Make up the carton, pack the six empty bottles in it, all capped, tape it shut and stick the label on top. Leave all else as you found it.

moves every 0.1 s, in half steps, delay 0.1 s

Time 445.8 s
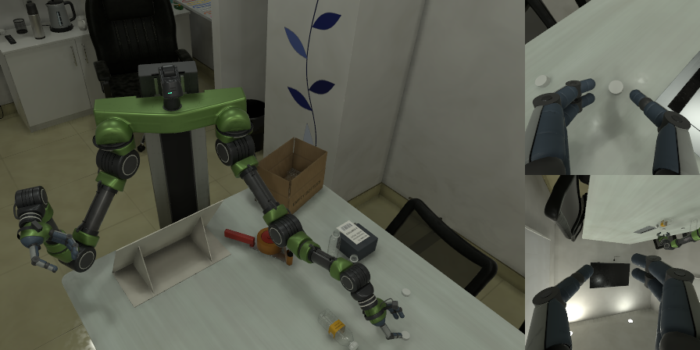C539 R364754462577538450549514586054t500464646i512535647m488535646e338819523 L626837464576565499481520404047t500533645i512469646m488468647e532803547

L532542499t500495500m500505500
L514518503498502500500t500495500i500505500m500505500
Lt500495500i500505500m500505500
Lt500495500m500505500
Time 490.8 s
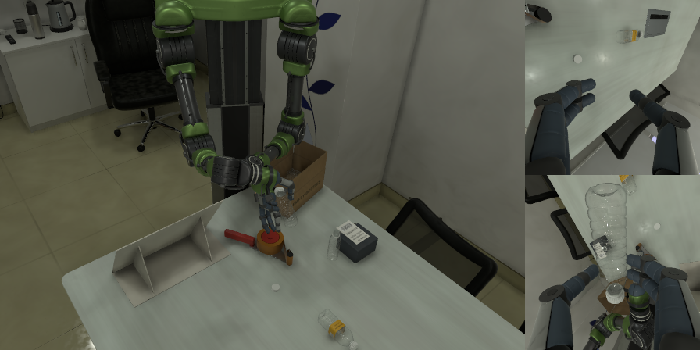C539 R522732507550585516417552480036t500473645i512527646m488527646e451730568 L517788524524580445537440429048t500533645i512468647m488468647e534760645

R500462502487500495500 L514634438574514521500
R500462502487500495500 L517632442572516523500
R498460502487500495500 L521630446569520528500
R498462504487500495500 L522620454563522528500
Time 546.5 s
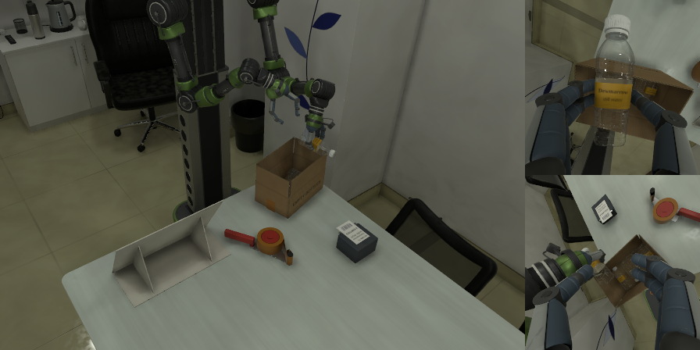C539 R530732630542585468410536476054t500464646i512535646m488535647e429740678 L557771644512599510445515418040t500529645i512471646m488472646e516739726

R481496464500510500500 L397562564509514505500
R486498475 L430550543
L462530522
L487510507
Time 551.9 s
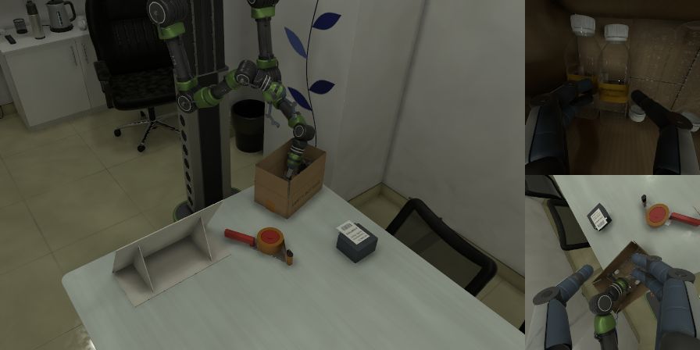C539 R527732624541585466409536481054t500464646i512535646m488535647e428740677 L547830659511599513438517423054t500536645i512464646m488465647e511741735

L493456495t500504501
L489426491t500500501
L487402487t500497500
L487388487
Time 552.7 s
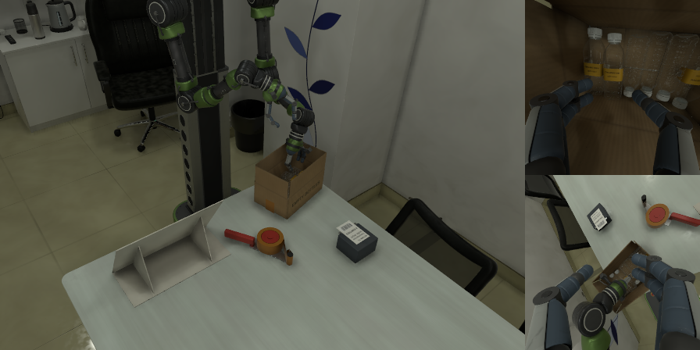C539 R527732624541585466409536481054t500464646i512535646m488535647e428740677 L544804656511599513438517423054t500536646i512465646m488465647e508742738

R498504504502500500500t500504500i500496501m500496500 L491386487t500504500i500496500m500496500
R502536520514494501500t500505500m500495500 L507414493500500502500t500513500i500488500m500487500
R505574536526490502500t500505500i500495501m500495500 L528448499498500504500t500521500i500480500m500479500
R507604550536486503500t500505500i500495500m500495500 L545474504496500504500t500525500i500475500m500475500
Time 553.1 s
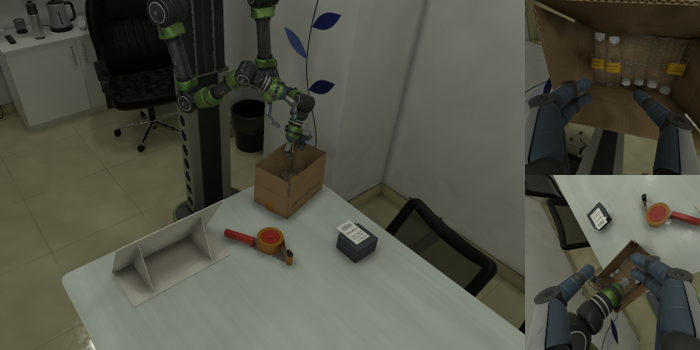C539 R528735626541586470409537481048t500467646i512532647m488532647e427741678 L543788654511599513438517423069t500544646i512458647m488458647e509742736

R507618554543486504500t500506500i500494500m500495500 L553484507496500504500t500526500i500473500m500474500
R507620556545488504500t500506500i500494500m500494500 L555486507494500505500t500524496i500476496m500476496
R505620558547490504500t500506500i500494500m500494500 L555486507494500505500t500527489i500473489m500473489
R504620560547492504500t500506500i500494500m500494500 L555484507494500505500t500528483i500472484m500472484
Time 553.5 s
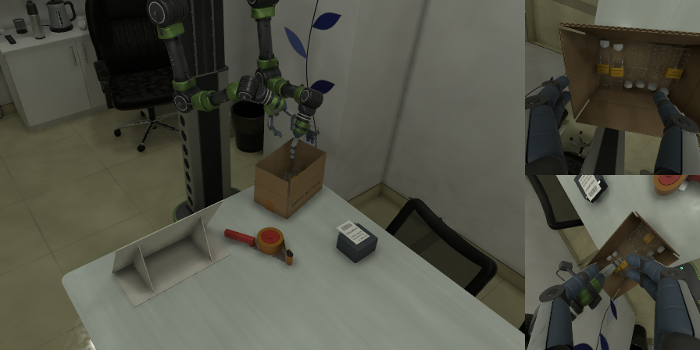C539 R529753634540591493409539483035t500474646i512525647m488526647e423741680 L552785654508599510438513423126t500575644i512426645m488426646e513741734

R500620562546496502500t500506500i500494500m500494500 L553484509494500503500t500524484i500475485m500475485
R498620562547498504500t500506500i500494500m500494500 L553484509494500503500
R498610560542500502500t500506500i500494500m500494500 L549486509494500503500m500493495
R498578542530500503500t500506500i500494500m500494500 L537490509496500502500
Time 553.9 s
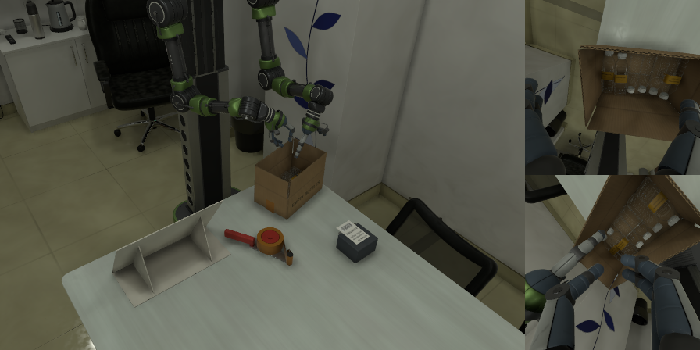C539 R530775646538590521409541492019t500482646i512518647m488518647e421742681 L562782655505600506437508423126t500603627i512399629m488398629e516740732

R498544524t500506500i500494500m500494500
R499514510506500499500t500506500i500494500m500494500 L506496501498500500500
Rt500506500i500494500m500494500
Rt500506500i500494500m500494500
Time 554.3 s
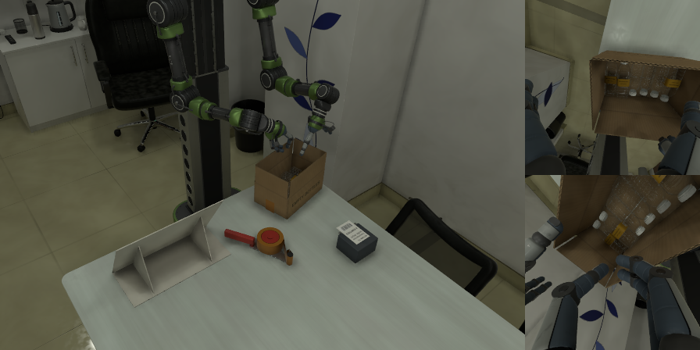C539 R530781649538588527409541495005t500489646i512511647m488511647e421742681 L564782656505600505437507423126t500603627i512398629m488398629e518740732

Rt500506500i500494500m500494500
R498516498t500502499i500498499m500498499 L498518500
R498548496t500505498i500495498m500496498 L498550496
R496576496t500508496i500493497m500493497 L498578496
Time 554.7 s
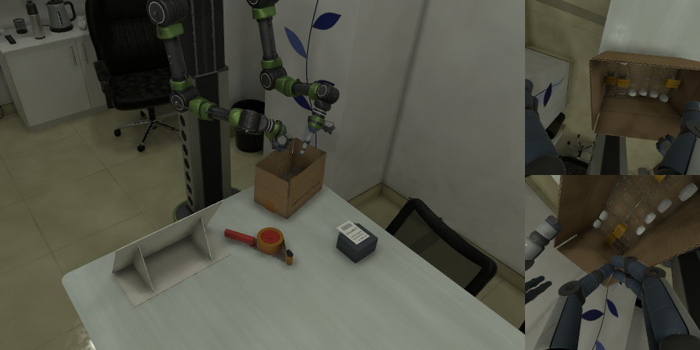C539 R530782649538588527409541495000t500494645i512506647m488507647e421742681 L564783656505600505437507423126t500603627i512398629m488398629e517740732

R494588499t500511495i500491497m500491497 L500588496
R488576505t500507497i500494498m500494498 L503576494
R483552512t500501500i500499500m500499500 L511550489
R474526519 L520526482
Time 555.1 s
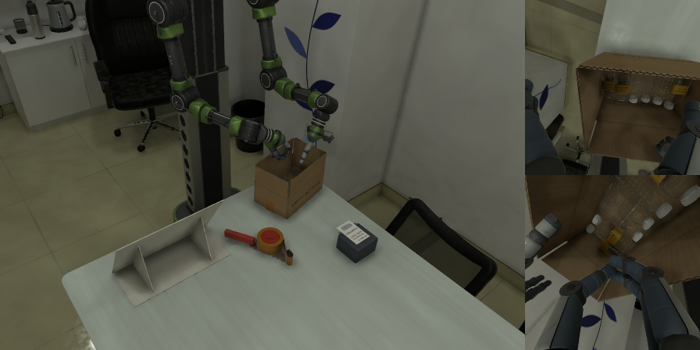C539 R529796649538588528409541495000t500496644i512504646m488504646e420742681 L565797654504600505437507423126t500603627i512398629m488398629e518740731

R466510527 L530510477
R463502530 L534502473
R463502530 L534498473
R470500525 L526496477
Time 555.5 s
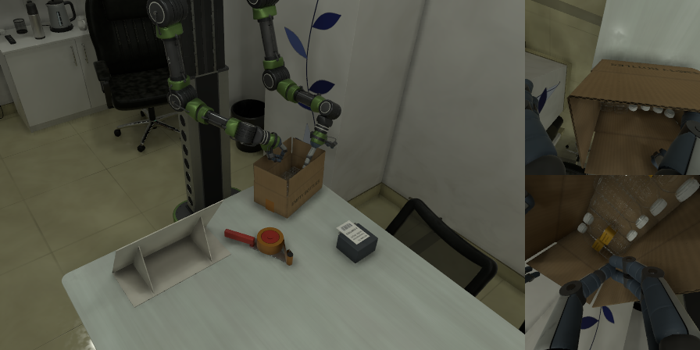C539 R524797653538588527409541495000t500495645i512504646m488504646e415743685 L570799650504600505437507423126t500603627i512398629m488398629e522738726

R478500518 L519496486500500500500
R496498504 L502494498
R517496486 L481492516
R534482473 L465478529
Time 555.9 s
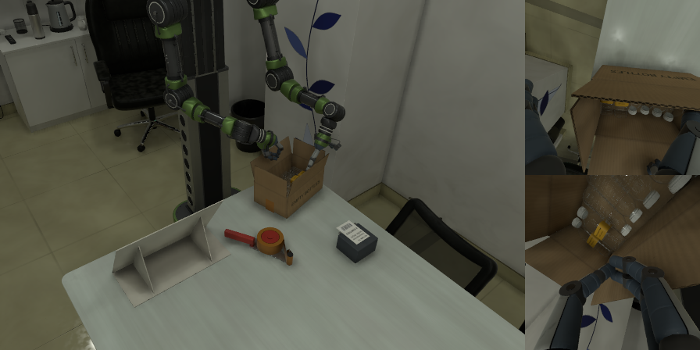C539 R522797655538588527409541495000t500495645i512504646m488503646e414743686 L572799649505600506436507424126t500603627i512398629m488398629e523737725

R539460468 L457456534
R535432471 L461432532
R526408479i500498499 L468410525
R512414477496494500500t500499500i500501500m500501500 L476416524498498502500t500491507i500509506m500510506
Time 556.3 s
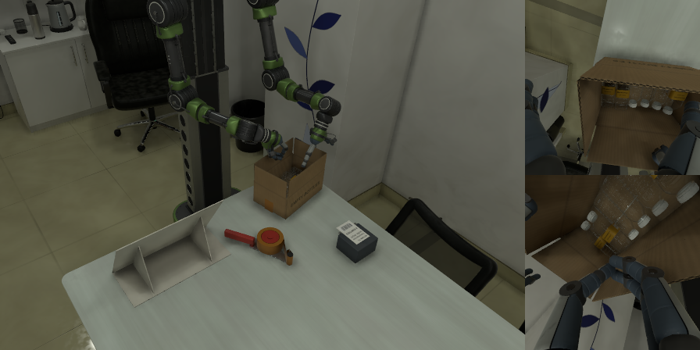C539 R528789649538588528409541495000t500495645i512504646m488504646e420742682 L565790654505600505437507423126t500603627i512398629m488398629e518740731

R497440466490480503500t500488501i500512501m500512501 L482440528496500504500t500487509i500513508m500513508
R484470453484466505500t500477501i500519501m500523501 L485472534493500507500t500488508i500513508m500513508
R475490446482458506500t500474500i500525500m500525500 L487488535491500509500t500490506i500511507m500511507
R473496442480456506500 L487496535489500509500t500489508i500512508m500513509
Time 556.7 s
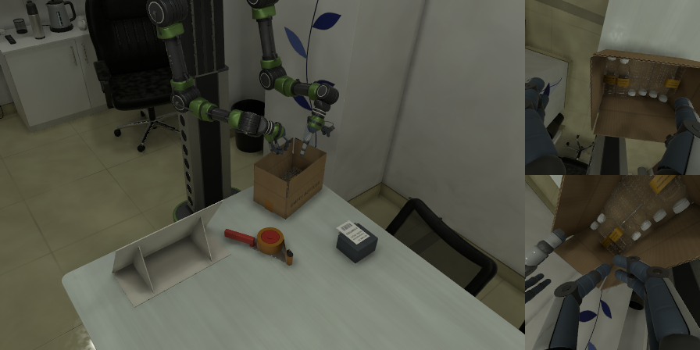C539 R527781644533590527409539483020t500480646i512517647m488519647e425741677 L563782658503600502437503423126t500591635i512410637m488410637e516741735

R473498444480456506500 L487496535489500509500t500489508i500512508m500512508
R473498444480456506500t500497500 L485496538489500509500t500489507i500512507m500512507
R471498444481454508500 L485496538489500509500t500486504i500512504m500513503
R471498444479454508500 L483496538489500509500t500485502i500512502m500513502
